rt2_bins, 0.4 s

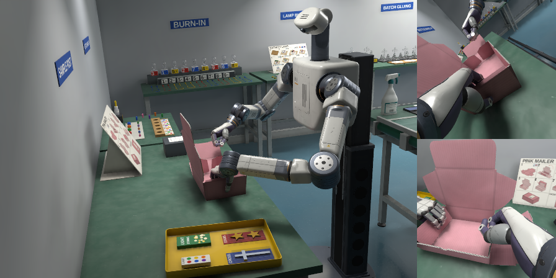R 466 -110 919, 14 60 -79, 99 -7 13, 0, tips 35 65 102, 21 42 64, 5 40 64, -10 37 59, -22 37 55. L 501 119 842, 1 -25 -97, -4 97 -25, 17, tips 15 -34 123, 21 -66 126, 4 -67 125, -13 -66 122, -28 -66 109. Base. Camera 815 1592 1544, -16 -94 -31, -98 19 -7

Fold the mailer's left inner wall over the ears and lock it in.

0 127 144 133 91 101 162 255 127 128 128 128 128 128 128 128 128 128 128 128 128 128 128 128 128 128 128 128 128 249 128 128 128 128 128 128 128 128 128 128 128 128 128 128 128 128 128 128
